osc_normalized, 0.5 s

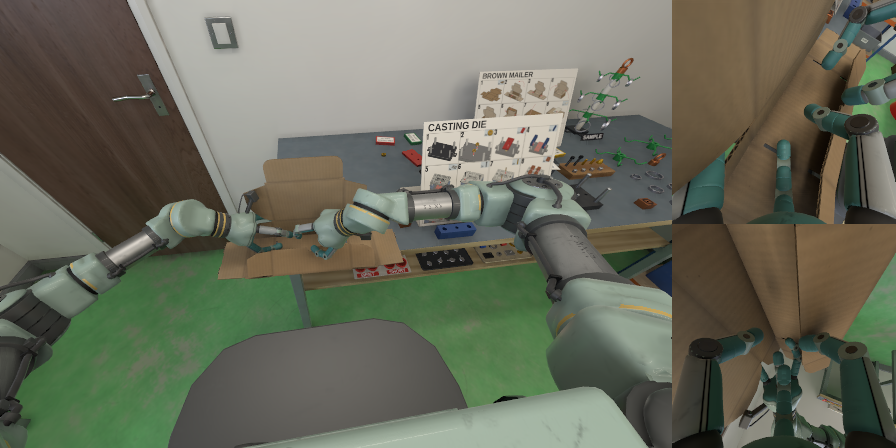R 497 -4 68, 42 49 -77, -81 59 -7, 48, tips 0 -35 146, 20 16 144, -30 18 147. L 542 80 41, 20 -78 -59, -54 -59 60, 53, tips 0 34 147, 30 -17 147, -29 -17 147. Base. Head -8 48. Camera 96 -11 561, 66 -9 -74, -14 -99 0

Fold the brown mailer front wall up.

[-0.167, -0.045, 0.090, -0.045, 0.018, 0.144, 0.19, 0.000, 0.000, 0.000, 0.070, 0.013, 0.017, 0.000, 0.000, 0.000, 0.002, 0.003, -0.002, 0.000, 0.000, 0.000, -0.11, 0.000, 0.000, 0.000, 0.000, 0.000, 0.000, -0.006, -0.001, 0.000, 0.000, 0.000, 0.000, 0.000, 0.000]
